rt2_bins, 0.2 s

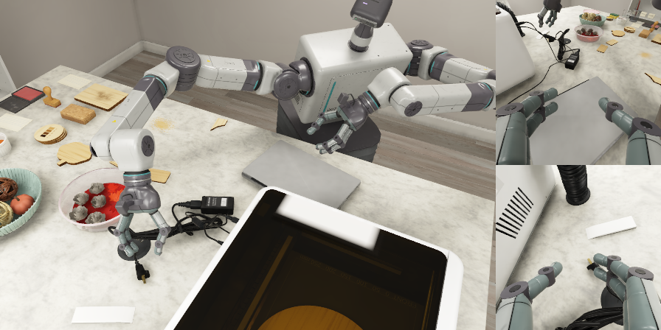R 578 -774 1012, 55 -12 -83, -41 -90 -15, 45, tips 0 -32 146, 12 30 146, -12 30 146. L 403 -270 1074, -4 -81 -59, -100 5 0, 60, tips 0 39 145, 12 -38 146, -12 -38 147. Camera 1132 -696 1748, -70 21 -68, 30 95 0

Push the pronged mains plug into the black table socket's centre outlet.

0 126 123 123 118 121 156 162 128 128 128 128 128 128 128 128 128 128 128 128 128 128 128 133 128 128 128 128 128 128 128 128 128
